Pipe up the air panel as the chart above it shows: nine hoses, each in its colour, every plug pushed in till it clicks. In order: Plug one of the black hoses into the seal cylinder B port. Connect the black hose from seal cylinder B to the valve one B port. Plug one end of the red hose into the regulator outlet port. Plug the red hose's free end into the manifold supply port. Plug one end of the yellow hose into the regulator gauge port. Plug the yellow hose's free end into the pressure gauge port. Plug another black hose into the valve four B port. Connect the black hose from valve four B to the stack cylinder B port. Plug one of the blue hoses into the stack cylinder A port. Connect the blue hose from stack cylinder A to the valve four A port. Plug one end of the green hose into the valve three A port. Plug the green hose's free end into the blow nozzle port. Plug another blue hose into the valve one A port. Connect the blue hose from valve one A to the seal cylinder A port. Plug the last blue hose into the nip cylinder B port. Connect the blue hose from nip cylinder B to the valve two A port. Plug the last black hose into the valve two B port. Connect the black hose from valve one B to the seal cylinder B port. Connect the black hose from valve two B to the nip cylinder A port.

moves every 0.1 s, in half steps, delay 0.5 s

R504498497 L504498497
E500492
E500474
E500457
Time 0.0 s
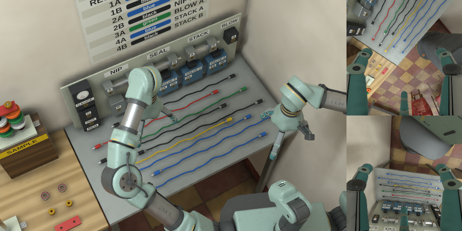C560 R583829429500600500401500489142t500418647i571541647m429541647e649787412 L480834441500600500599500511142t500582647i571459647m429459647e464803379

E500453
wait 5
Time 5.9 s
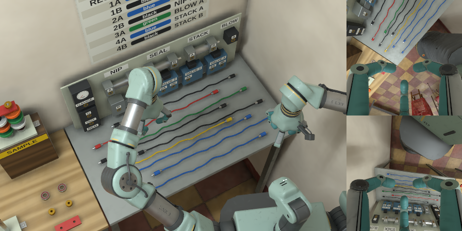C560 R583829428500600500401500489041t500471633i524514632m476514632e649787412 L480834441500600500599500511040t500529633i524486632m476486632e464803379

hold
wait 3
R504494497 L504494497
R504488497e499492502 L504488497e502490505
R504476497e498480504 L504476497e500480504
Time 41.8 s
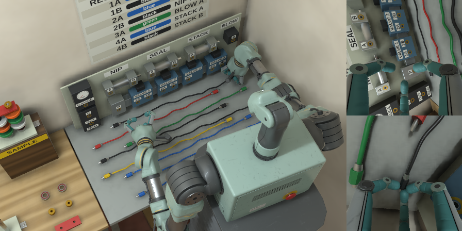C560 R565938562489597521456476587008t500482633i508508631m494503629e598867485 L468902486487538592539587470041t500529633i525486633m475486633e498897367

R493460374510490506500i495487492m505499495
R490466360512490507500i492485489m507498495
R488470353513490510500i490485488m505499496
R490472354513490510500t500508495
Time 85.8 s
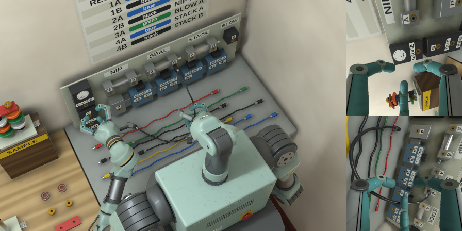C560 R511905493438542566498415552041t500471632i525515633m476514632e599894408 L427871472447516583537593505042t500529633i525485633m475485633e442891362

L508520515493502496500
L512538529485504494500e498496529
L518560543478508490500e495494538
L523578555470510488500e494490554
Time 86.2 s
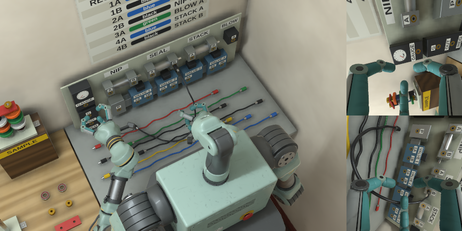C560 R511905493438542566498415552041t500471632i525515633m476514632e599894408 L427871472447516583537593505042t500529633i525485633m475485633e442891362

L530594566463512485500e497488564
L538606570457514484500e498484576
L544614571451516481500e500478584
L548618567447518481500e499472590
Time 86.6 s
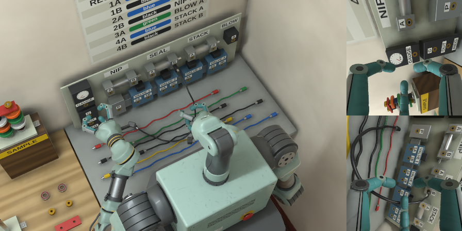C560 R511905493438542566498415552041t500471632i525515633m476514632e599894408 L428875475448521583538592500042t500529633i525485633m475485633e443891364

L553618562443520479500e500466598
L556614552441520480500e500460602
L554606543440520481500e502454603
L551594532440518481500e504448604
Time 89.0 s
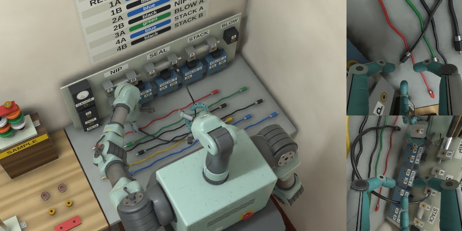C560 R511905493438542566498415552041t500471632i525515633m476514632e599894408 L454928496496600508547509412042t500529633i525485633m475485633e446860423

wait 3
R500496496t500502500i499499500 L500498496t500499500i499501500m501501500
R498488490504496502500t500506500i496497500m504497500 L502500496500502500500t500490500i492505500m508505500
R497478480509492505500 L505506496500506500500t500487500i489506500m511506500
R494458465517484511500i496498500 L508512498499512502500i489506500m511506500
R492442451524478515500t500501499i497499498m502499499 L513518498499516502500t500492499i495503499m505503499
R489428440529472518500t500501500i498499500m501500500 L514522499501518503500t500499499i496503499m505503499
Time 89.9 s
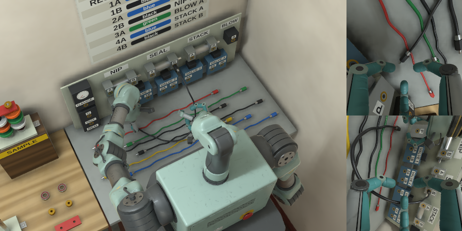C560 R511905493438542566498415552041t500471632i525515633m476514632e599894408 L453928496496600508547509412042t500529633i525485633m475485633e446860423

R487420434534470521500t500501499i496498498m504498498 L514522499502518501500t500498500m503502500
R485418431536468522500t500500501i500500501m501500501 L513520498500514500500t500502500m501501499
R485420431536466522500t500502499i496498498m504498498 L508516498500510500500t500497498i495503497m504503497
R484430437533468520500t500499501i501501501m499501501 L504514497t500499499i498501499m502501499
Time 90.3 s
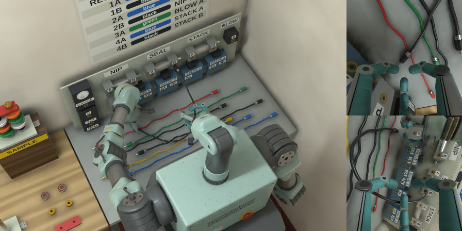C560 R510902491435538565498413549032t500477632i521512633m479512632e601893407 L454929496496600507545508411021t500518633i516491633m484490633e446860423

R484448446527472517500 L501512498t500495498i494503497m506503497
R484470462520480513500 L499510497t500499502i502499502m499499502
R485490476513488509500 L500506496t500500501i500500501m500500501
L498504495t500503501i503498501m497498501
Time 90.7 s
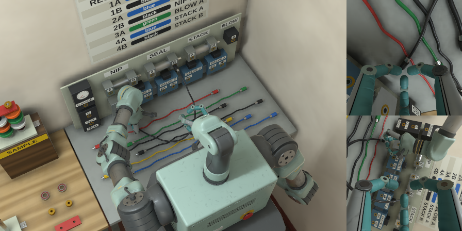C560 R509892482424523560500407536028t500478632i519511632m481511631e611889407 L456933497496600508537509407013t500515632i512493632m488493633e449860423

L498506495t500505501i504498501m496498501
L498506495t500506502i506497501m495497501
L500508496i505497501m495497501
L499506497t500507504
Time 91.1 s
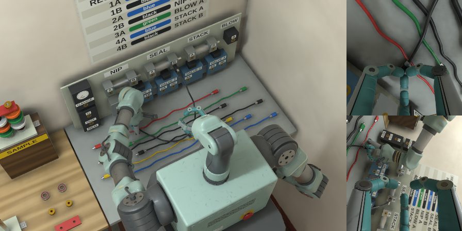C560 R505880472412503548506402519029t500477633i519511632m481511632e619885411 L457936497496600508534509406005t500512631i508495630m492495630e451860424

R499498497 L498504499
L496498503t500502501
L496498503t500501499i502499500m499499500
L496500503m499499500
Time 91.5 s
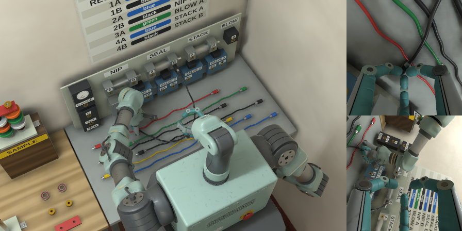C560 R504880471411500546508402516029t500477633i519511632m481512632e619885411 L456937497496600508534509406012t500513630i513493632m487493632e451860424

L495502502
L494504503
L494506503
L495508502t500500501
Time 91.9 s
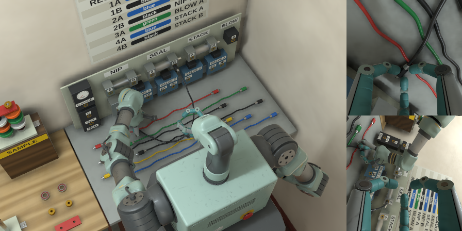C560 R504880471411500546508402516029t500477633i519511632m481512632e619885411 L456938497496600508534509406021t500520633i516491633m484491632e452860424

hold
L496510498
L498512499t500501501i496502500m503502500
Lm504503500
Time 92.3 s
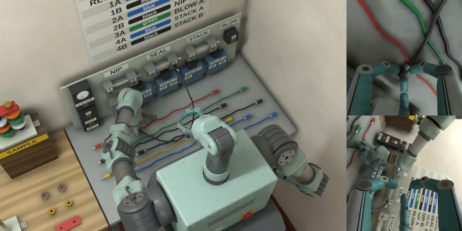C560 R504880471411500546508402516029t500477633i519511632m481512632e619885411 L456938498496600508534509406024t500520632i517490633m483490633e453859426

L500510500i496502500
L502510501t500501502m499499500
Lt500497501i495503497m505502497
Lt500493499i491505494m510505494
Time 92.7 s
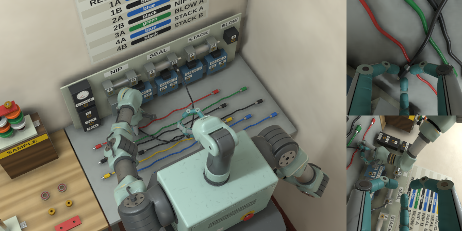C560 R504880470411500546508402516029t500477633i519511632m481512632e619885411 L455939498496600508534508406024t500521631i517490633m483490633e455857427

Lt500491498i488507491m514507491
hold
L501506498t500491498
L501500498i488506492
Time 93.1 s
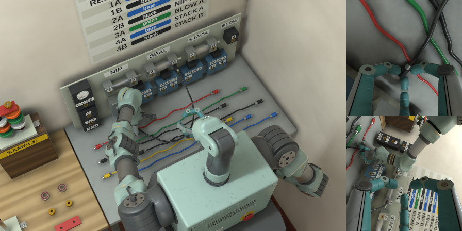C560 R504880470411500546508402516029t500477633i519511632m481512632e619885411 L455939499496600507534508406021t500522630i514492633m485492633e456856429

L501490498
L502474496t500491497
L505452496
L507426488506500501500t500492496i489506493m512505493
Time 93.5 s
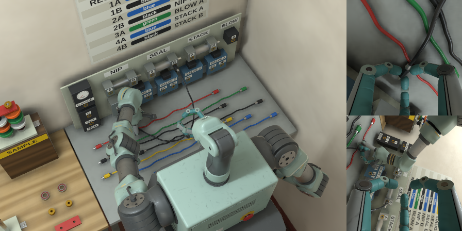C560 R504880470411500546508402516029t500477633i519511632m481512632e619885412 L455939499496600507534508406018t500521630i513493632m486494632e457856429

L513408480511500501500
L517396468518500505500t500494497i491505495m510504495e428524448
L522390462522500505500t500492496i489506493m512505493
L530386457528500506500t500491495i487507491m513506491
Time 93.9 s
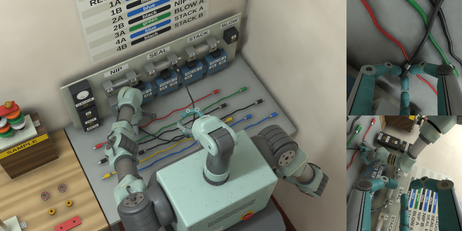C560 R504880471411500546508402516029t500477633i519511632m481512632e619885411 L456938499496600507534508406017t500520632i513493632m486494632e455857428

L536384454534500504500
L541388456533500502500i486507490m512503492
L544400460531500496500m511500494
L546418473524502485500m511499495
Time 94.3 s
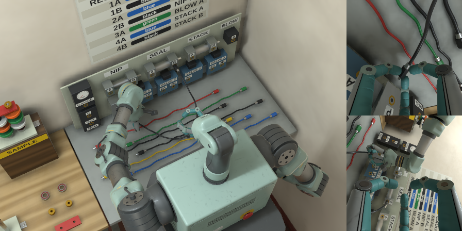C560 R504880471411500546508402516029t500477633i519511632m481512632e619885411 L457926497495599512534513407017t500520632i513493632m486494632e446861421

L548440482518504475500
L548460494512506465500t500496497i488507491m510497496
L551476502506506460500t500498498i490506493m508496497
L546484507504506459500m508495498
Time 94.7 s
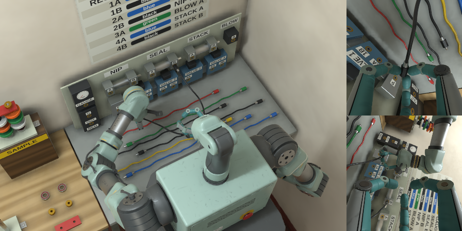C560 R504880471411500546508402516029t500477633i519511632m481512632e619885411 L462908491492595529533530411013t500516631i514493632m488499630e436864412

L543488509503506461500i488506492
L533492506503506470500
L523494503502504479500
L513494500502502488500
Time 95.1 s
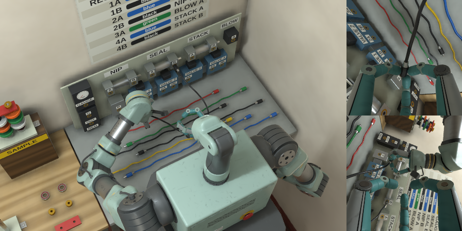C560 R504880471411500546508402516029t500477633i519511632m481512632e619885411 L470897488502592540536536414013t500516631i514492632m488498630e433866409

Li487506491m508497497
hold
hold
hold
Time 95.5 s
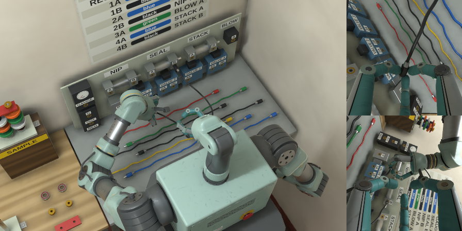C560 R504880471411500546508402516029t500477633i519511632m481512632e619885411 L478895490523588541540530413014t500517631i515493633m489496631e434867407

R491506504493502501500
R483514511485504503500
R470528522472508506500
R461538531463510505500 Lt500498499m508496498
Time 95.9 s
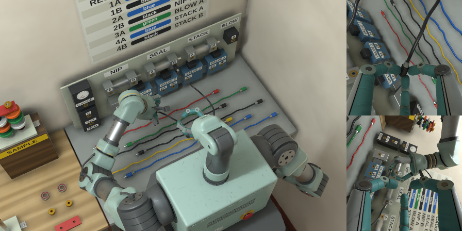C560 R504880471411500546508402516029t500477633i519511632m481512632e619885411 L479894490528587541541528413014t500517631i515493633m489496631e434868407

R452544540460510506500
R446542546466508504500
R441534548476506503500 Li486506490m508497497
R438524548
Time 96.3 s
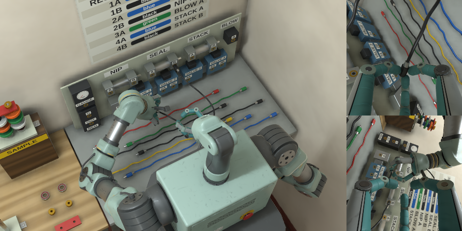C560 R503882472412501547509403520029t500477633i519511632m481512632e617886411 L479894490528587541541528413014t500517631i515493633m489496631e434868407

R441512543
R446506537
R460502524 Li485506489m509498496
R472500514 Lt500497498
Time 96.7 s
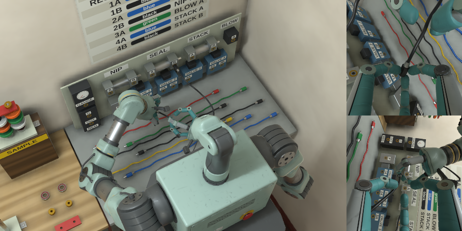C560 R495889479414508550514409539029t500477633i519511632m481512632e607891412 L479895490528587541541528413014t500517632i515493633m489495632e434868407

hold
hold
Lm510498495
Rt500505500i497498500m503498500
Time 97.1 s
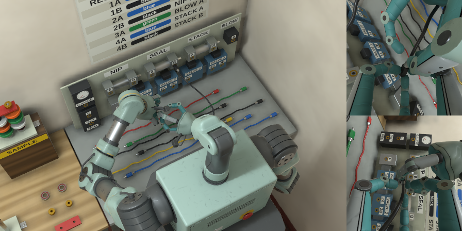C560 R486892486415510551515411542029t500477633i519511632m481512632e597894418 L479895490528587541541528413014t500517632i515493632m489495632e434868407

Ri496497500m504497500 Li484506489
Rt500505500 Lt500496498
Rt500504500i496497500m504498500 Li484506488m511498495
Rt500504500i496498500m504498500
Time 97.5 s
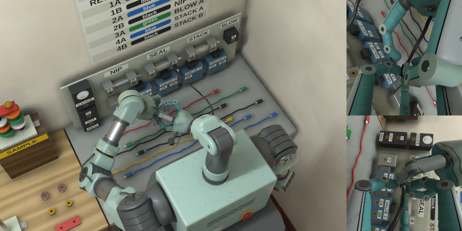C560 R483892487415510551514410542029t500477633i519511632m481512632e593894420 L479894490528587541541528413014t500517632i515493632m489495632e434868407

Rt500504500i496498500m504498500
Rt500504500i496498500m504498500
Rt500504500i496498500m504497500
Rt500499500i496498500m504497500
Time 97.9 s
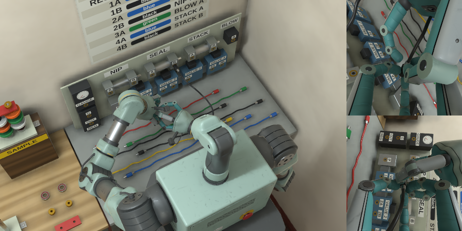C560 R483892487415510551514410542020t500482633i516509632m484509632e593894420 L479895490528587541541528413014t500517632i515493632m489495632e434868407

Ri496498500m504497500
Ri496497500m500501500
Rt500504498i496498497m504498497 Li483506488
Rt500511493i489494490m512494490
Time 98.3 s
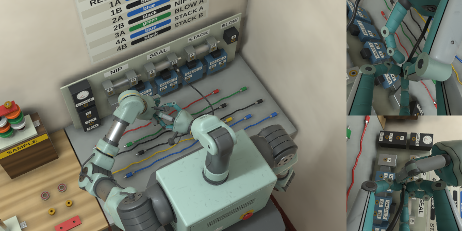C560 R483892487415510551514410542011t500487633i511507633m489507632e593894420 L479894490528587541541528413014t500517632i515493632m489495632e434868407

Rt500513492i486492487m515491487
Rt500512492m515491487 L501496498
Rt500512492
hold
Rt500512492
hold
